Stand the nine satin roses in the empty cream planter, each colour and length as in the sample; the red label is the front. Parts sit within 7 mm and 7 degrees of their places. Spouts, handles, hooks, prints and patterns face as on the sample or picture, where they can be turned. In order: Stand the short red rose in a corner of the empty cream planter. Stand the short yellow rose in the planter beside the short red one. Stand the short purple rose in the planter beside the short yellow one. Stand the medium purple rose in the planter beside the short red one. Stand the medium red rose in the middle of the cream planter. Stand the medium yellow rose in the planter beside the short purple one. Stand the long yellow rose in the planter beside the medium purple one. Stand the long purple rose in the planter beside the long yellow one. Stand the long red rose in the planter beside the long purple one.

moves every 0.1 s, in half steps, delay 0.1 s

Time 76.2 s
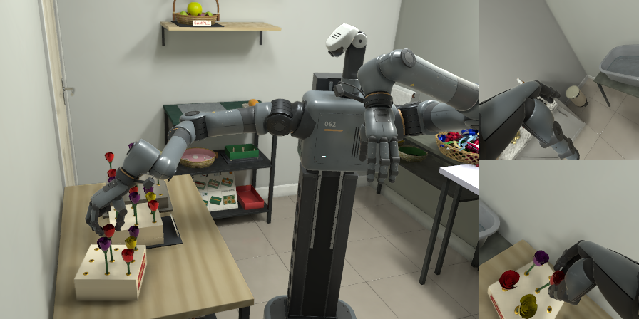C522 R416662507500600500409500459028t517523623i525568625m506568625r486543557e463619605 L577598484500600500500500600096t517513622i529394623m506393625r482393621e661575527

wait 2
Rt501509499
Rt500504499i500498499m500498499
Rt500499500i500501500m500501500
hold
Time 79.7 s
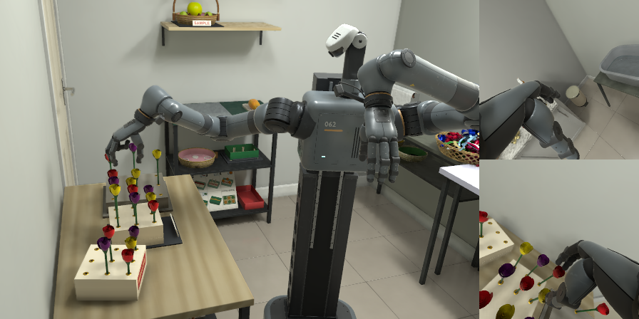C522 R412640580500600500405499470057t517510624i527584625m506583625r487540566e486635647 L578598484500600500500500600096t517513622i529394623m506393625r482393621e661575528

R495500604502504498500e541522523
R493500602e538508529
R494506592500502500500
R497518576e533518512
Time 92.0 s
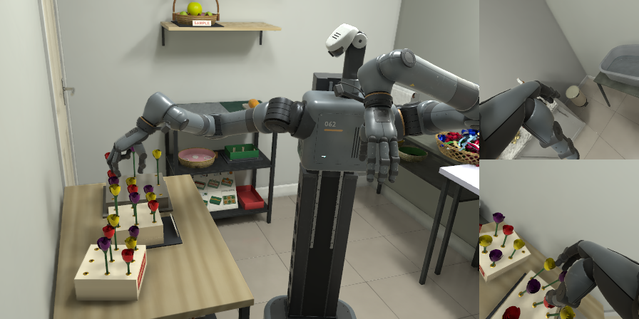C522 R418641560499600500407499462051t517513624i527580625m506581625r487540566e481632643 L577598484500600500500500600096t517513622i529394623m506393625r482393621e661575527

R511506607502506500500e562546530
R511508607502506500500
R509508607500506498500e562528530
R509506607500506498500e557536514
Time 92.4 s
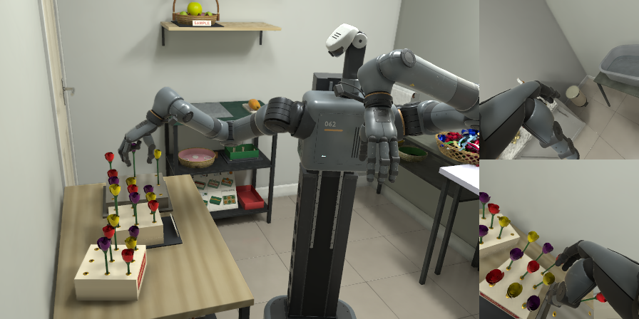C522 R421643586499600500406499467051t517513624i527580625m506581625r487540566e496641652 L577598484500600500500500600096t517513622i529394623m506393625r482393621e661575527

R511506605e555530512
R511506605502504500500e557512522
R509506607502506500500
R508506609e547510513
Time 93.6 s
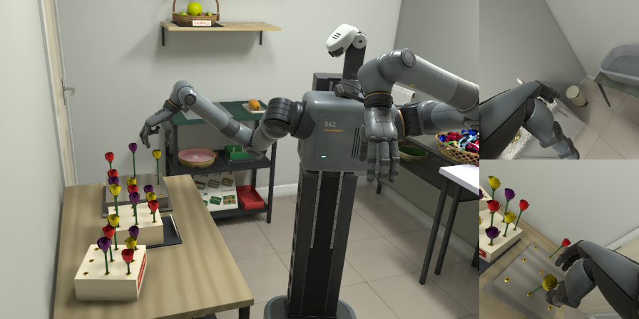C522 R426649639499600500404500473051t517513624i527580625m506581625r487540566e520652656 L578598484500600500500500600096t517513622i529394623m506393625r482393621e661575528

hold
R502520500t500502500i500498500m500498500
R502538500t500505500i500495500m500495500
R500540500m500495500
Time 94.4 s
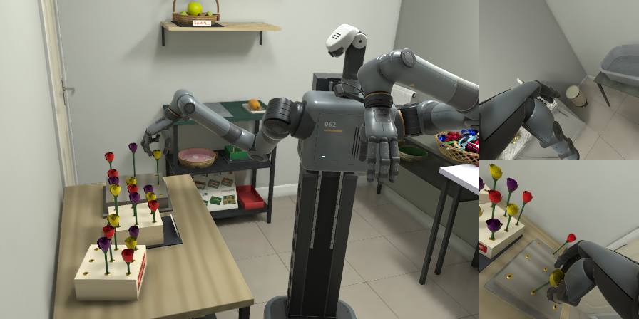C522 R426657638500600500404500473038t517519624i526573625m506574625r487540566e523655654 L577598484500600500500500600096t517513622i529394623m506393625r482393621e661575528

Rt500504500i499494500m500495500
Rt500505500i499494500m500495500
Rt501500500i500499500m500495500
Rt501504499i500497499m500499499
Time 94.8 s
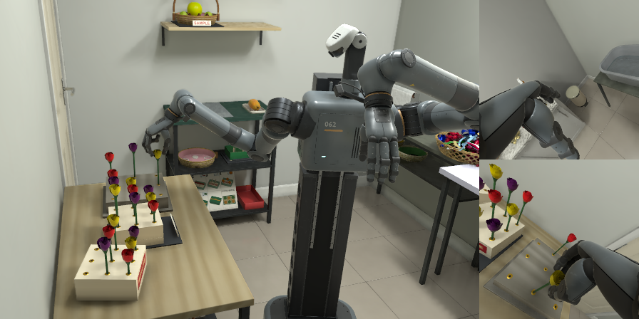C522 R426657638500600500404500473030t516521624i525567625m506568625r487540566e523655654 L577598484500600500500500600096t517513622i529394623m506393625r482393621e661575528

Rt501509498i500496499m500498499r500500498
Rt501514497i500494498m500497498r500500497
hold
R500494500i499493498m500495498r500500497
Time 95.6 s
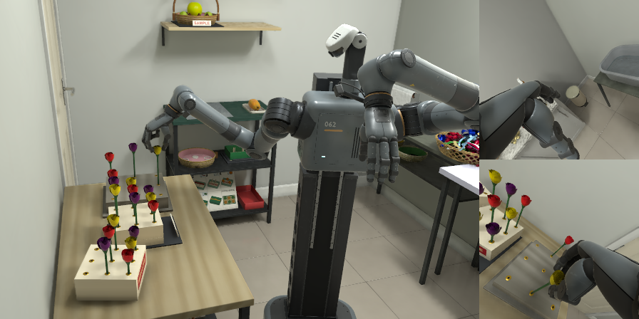C522 R426651638499600500404500473028t517523623i525567625m506568624r487540561e521653656 L577598484500600500500500600096t517513622i529394623m506393625r482393621e661575528

R500394498
R500392498500500500500t501512498r500501498
R500394494
R499396484
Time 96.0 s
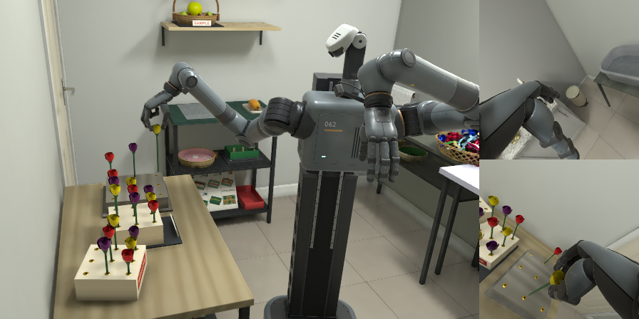C522 R426629638500600500404500474028t517523623i525567625m506568624r487541559e511642661 L577598484500600500500500600096t517513622i529394623m506393625r482393621e661575528

R495408464r500501499
R490426441
R486448419
R483466403
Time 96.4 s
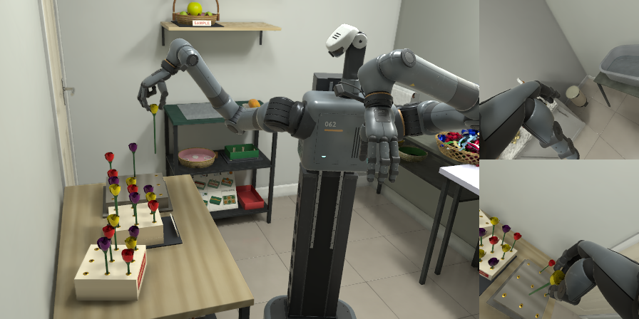C522 R424609631500600500404500474028t516523624i525567625m506568624r487542557e500629661 L578598484500600499500501600096t517513622i529394623m506393625r482393621e661575528

R483478397500502500500
R483486395
R483490395498502500500
R483492395498502500500
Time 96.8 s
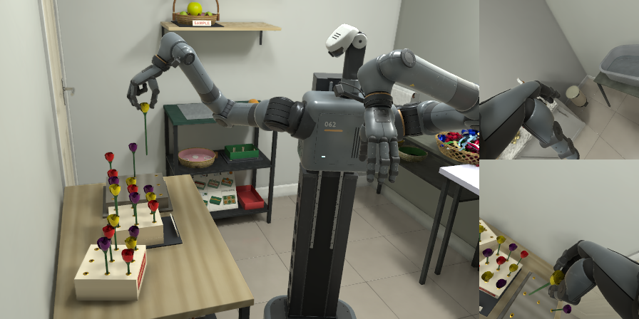C522 R421603612500600500403500475028t516523624i525567625m506568624r487542557e488621656 L577598484500600499500501600096t517513622i529394623m506393625r482393621e661575528

R481492396500502500500
R481494394500504500500e452474446
R483492395e450482434
R483492395500502502500e458474439
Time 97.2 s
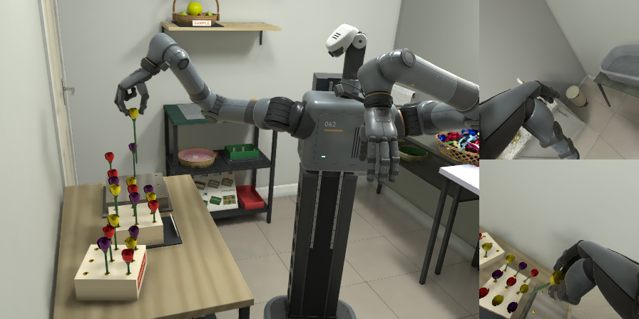C522 R416602585501600500403501477028t516523624i525567625m506568624r487542557e477614645 L577598484500600499500501600096t517513622i529394623m506393625r482393621e661575528

R483492395500504502500
R483492397
R483492397498504502500e467472428
R483492397
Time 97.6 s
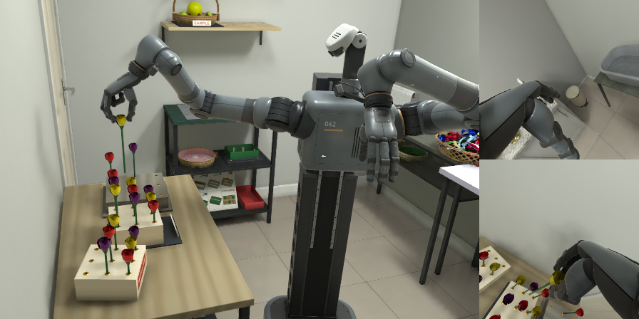C522 R412600562501600501402501479028t516523624i525567625m506568624r487542557e469606631 L577598484500600499500501600096t517513622i529394623m506393625r482393621e662575527

R481492394498502500500
R483494395498504500500
R483494397
R483492397500502502500
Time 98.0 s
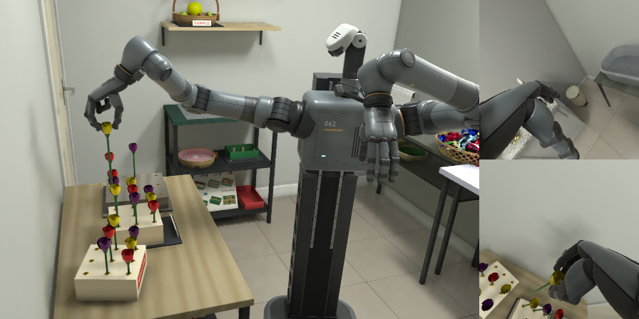C522 R408599539501600500402501482028t516523624i525567625m506568624r487542557e464597614 L577598484500600499500501600096t517513622i529394623m506393625r482393621e662575527

R483494397
R483498395498502502500
R481506394
R483518397
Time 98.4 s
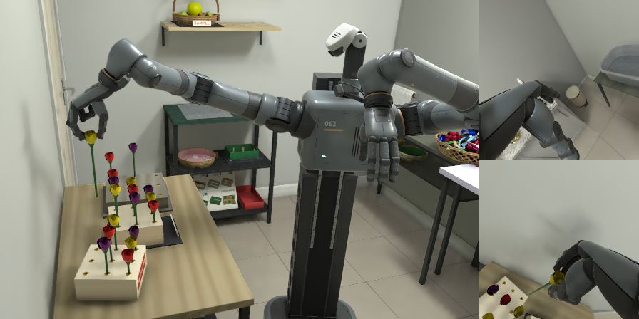C522 R404598516501600501401501483028t516523624i525567625m506568624r487542557e467582595 L577598484500600499500501600096t517513622i529394623m506393625r482393621e662575527

R486538413e549454407
R489560433498500502500e541476427
R489578459e523496461
R491600481e501510490
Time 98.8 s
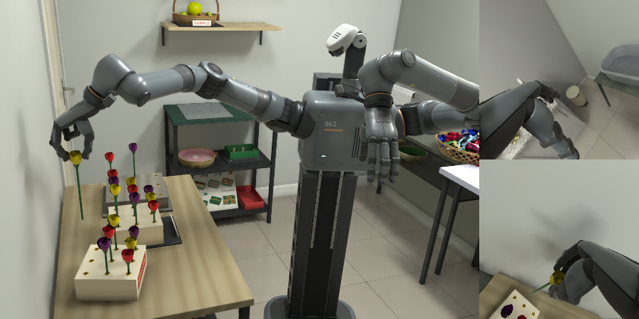C522 R401606496500600501401501484028t516523624i525567625m506568624r487542557e477572575 L578598484500600500500500600096t517513622i529394623m506393625r482393621e662575527

R494608494e494510504
R496604500e494510504
R500584500e496510502
R502560500e500506498
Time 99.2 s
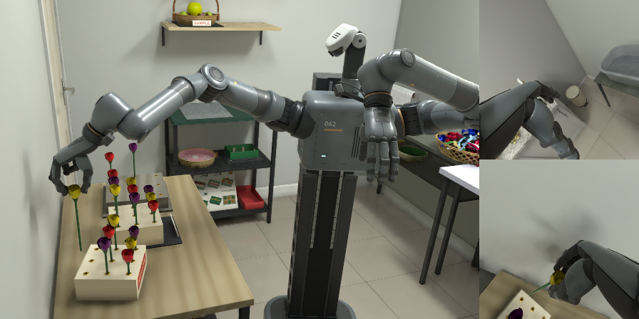C522 R400628494500600500401500484028t516523624i525567625m506568624r487542557e477574573 L577598484500600499500501600096t517513622i529394623m506393625r482393621e662575527

R502530500
R500508500
hold
hold
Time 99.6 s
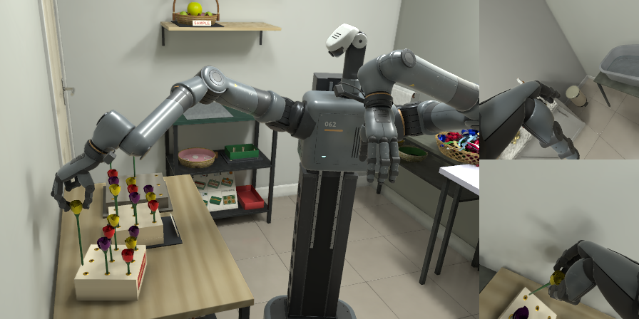C522 R400636494500600500401500484028t516523624i525567625m506568624r487542557e477575572 L577598484500600500500500600096t517513622i529394623m506393625r482393621e661575527

R502500500
R504504500
R504508500
R504508502
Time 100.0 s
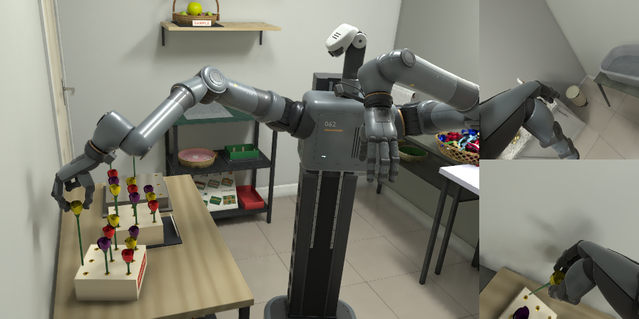C522 R400637494500600500401500484028t516523624i525567625m506568624r487542557e477575572 L577598484500600500500500600096t517513622i529394623m506393625r482393621e661575527

R506508502
R504510500
R504510498
R504510498
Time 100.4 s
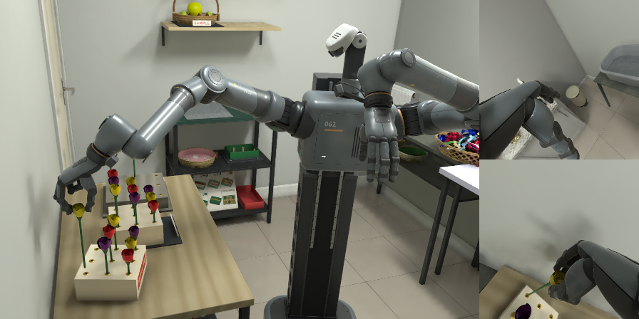C522 R401638494500600500401500484028t516523624i525567625m506568624r487542557e476575573 L577598484500600500500500600096t517513622i529394623m506393625r482393621e661575527

R502510500
R500510502
R500512502
R500512500
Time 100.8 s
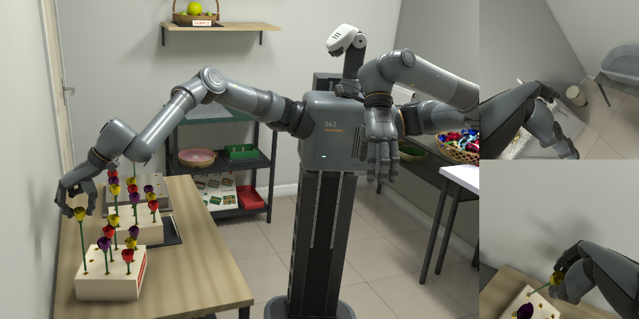C522 R401641494500600500401500484028t516523624i525567625m506568624r487542557e476575573 L578598484500600500500500600096t517513622i529394623m506393625r482393621e661575527

R502510498
R502510498
R500510500
R500510502
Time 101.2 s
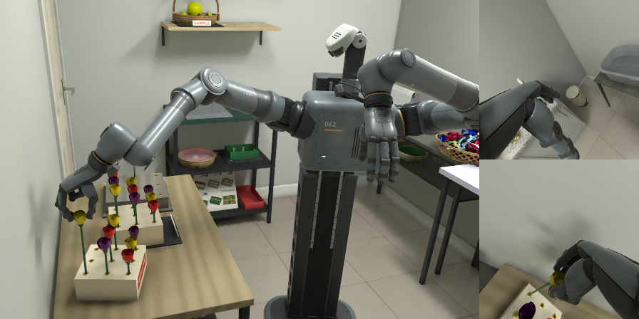C522 R401644494500600500401500484028t516523624i525567625m506568624r487542557e476576572 L577598484500600500500500600096t517513622i529394623m506393625r482393621e661575527

R500510502
R500512502
R500512500
R502510498
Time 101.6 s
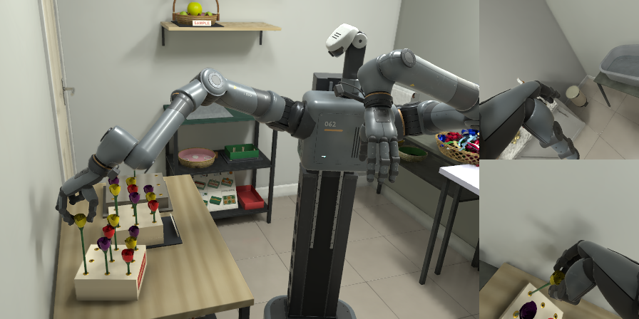C522 R401646494500600500401500484028t516523624i525567625m506568624r487542557e476577572 L577598484500600500500500600096t517513622i529394623m506393625r482393621e661575527

R502510500
R500512500
R500512500
R500510500
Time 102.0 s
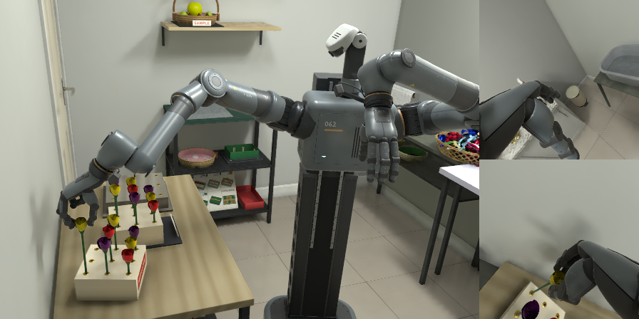C522 R401649494500600500401500484028t516523624i525567625m506568624r487542557e477577571 L578598484500600500500500600096t517513622i529394623m506393625r482393621e661575527

R500510500
R500510500
R502510500
R502510500
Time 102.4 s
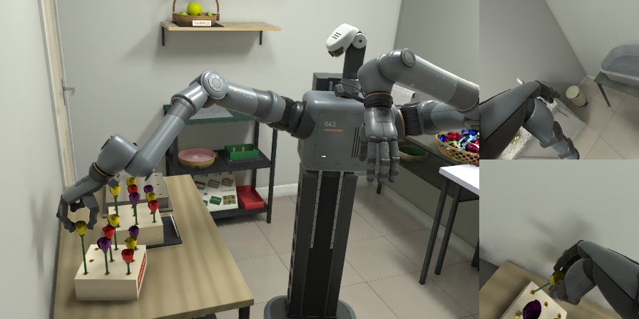C522 R401651494500600500401500484028t516523624i525567625m506568624r487542557e477578570 L577598484500600500500500600096t517513622i529394623m506393625r482393621e661575527

R500510500
R500508500
hold
hold
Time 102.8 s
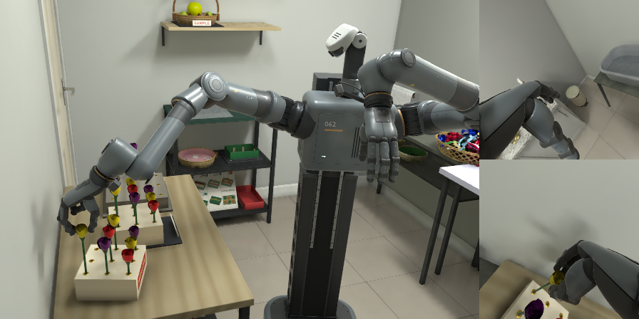C522 R401653494500600500401500484028t516523624i525567625m506568624r487542557e477578569 L577598484500600500500500600096t517513622i529394623m506393625r482393621e661575527

hold
Rt501506499i500496499m500498499
Rt500501500i500499500m500499500
Rt500499500i500501500m500501500
Rt500499500i500502500m500502500
Rt500498500i500503500m500503500
Rt500497500i500503500m500503500
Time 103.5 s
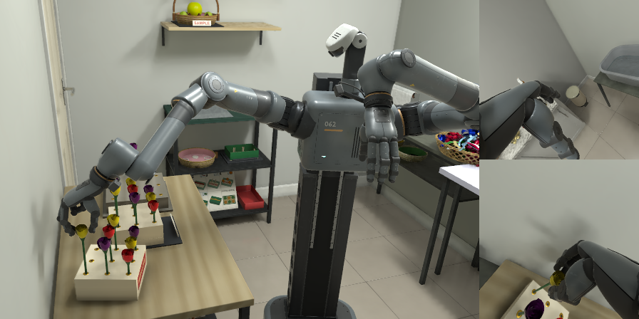C522 R401653494500600500401500484031t516521624i525568625m506569624r487542557e477578569 L577598484500600500500500600096t517513622i529394623m506393625r482393621e661575527

Rt500493500i501509500m500508500r500499504
Rt501493500i501510500m500509500r500498506
Rr500498506
Rr500499505
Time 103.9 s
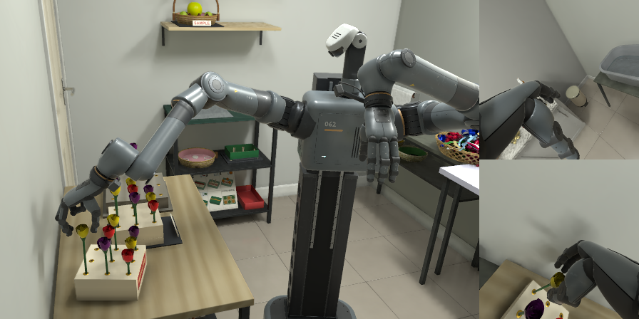C522 R401653494500600500401500484042t516516624i526575625m506575624r487541559e477578569 L577598484500600500500500600096t517513622i529394623m506393625r482393621e661575527

Rr500500504
hold
R500490500
R500474500r500500501
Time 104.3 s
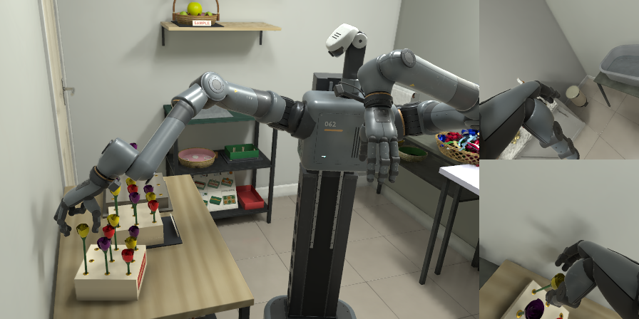C522 R401653494500600500401500484051t517513624i527580625m506580624r487540566e477578569 L577598484500600500500500600096t517513622i529394623m506393625r482393621e661575527

R500454504
R499438510
R498438532
R494458564500502500500
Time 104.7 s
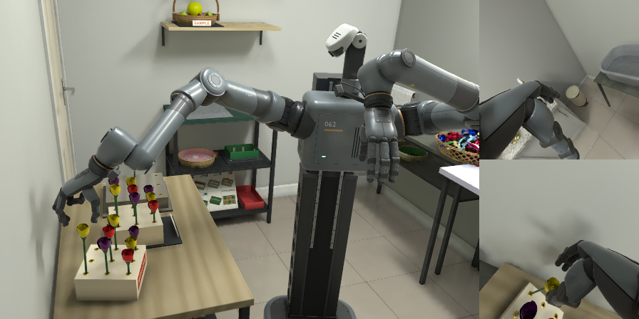C522 R401644494500600500401500484051t517513624i527580625m506580624r487540567e476576573 L577598484500600500500500600096t517513622i529394623m506393625r482393621e661575527

R496486580
R500504580500498498500e444606616
R501508578e463610594
R496504590e484602589
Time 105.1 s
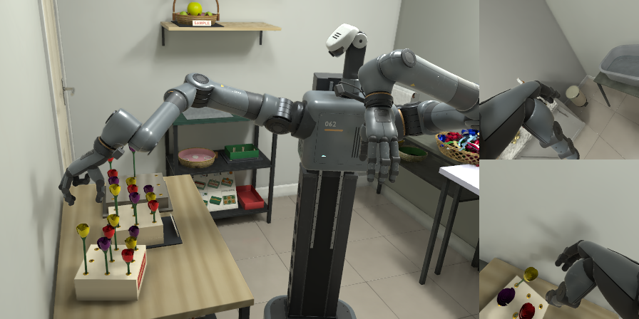C522 R402639509500600499401500483051t517513624i527580625m506580624r487540567e465588596 L577598484500600500500500600096t517513622i529394623m506393625r482393621e661575527

R499504600502498500500e498590590
R500504610e510568589
R498504614502498500500e520554588
R496506616e526548584
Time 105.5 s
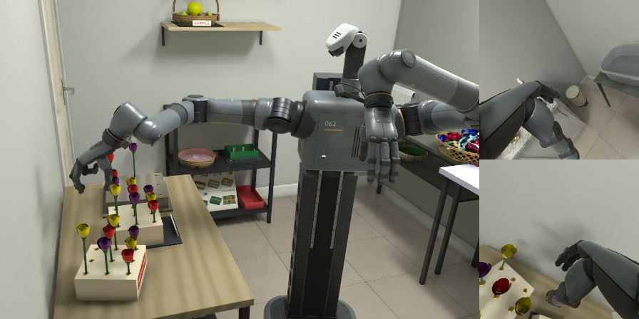C522 R401640529500600499402500482051t517513624i527580625m506580624r487540567e464608616 L578598484500600500500500600096t517513622i529394623m506393625r482393621e662575527

R494506614502498498500e533552576
R496506612502498500500e538562565
R498506610502496500500e542562557
R498506610e544552553
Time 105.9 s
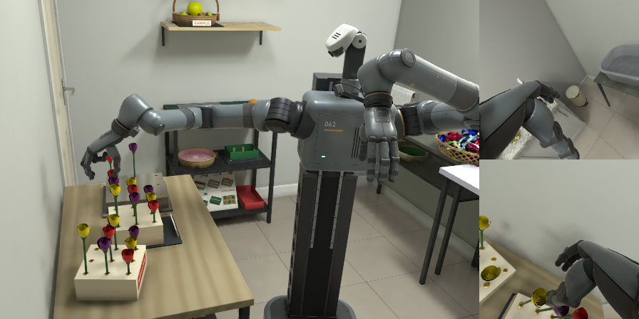C522 R400641554500600499402499481051t517513624i527580625m506580624r487540567e471620633 L577598484500600500500500600096t517513622i529394623m506393625r482393621e661575528

R496504610500498498500e545552543
R496506610500496498500e545542541
R498506610502496500500e547532541
R498504610502498500500e544538527
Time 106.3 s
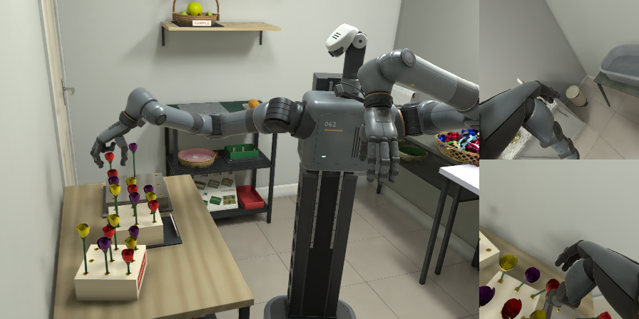C522 R400642578500600499402500478051t517513624i527580625m506580624r487540567e481632643 L577598484500600500500500600096t517513622i529394623m506393625r482393621e661575528

R498504608500498500500e541532523
R496506608500496500500
R496506610
R498506610e529520512
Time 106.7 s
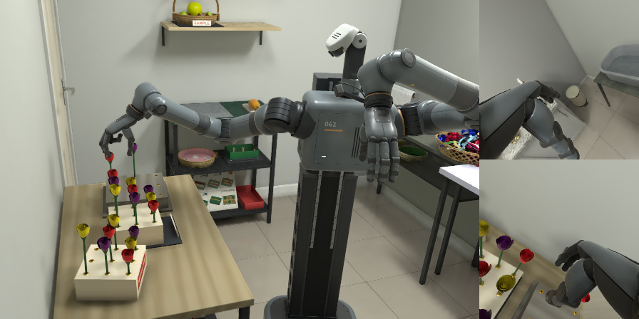C522 R400643602500600499403499475051t517513624i527580625m506580624r487540567e491638650 L577598484500600500500500600096t517513622i529394623m506393625r482393621e661575527

R498506608500498500500e524520506
R496506608
R496506608502498500500
R498506608
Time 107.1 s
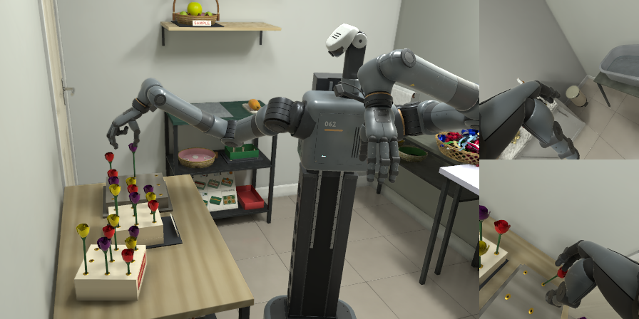C522 R399645626500600499403500474051t517513624i527580625m506580624r487540567e497641653 L577598484500600500500500600096t517513622i529394623m506393625r482393621e661575528

R499506606e506504502
R500510590e500508496
R499518566e504502502
R499516540
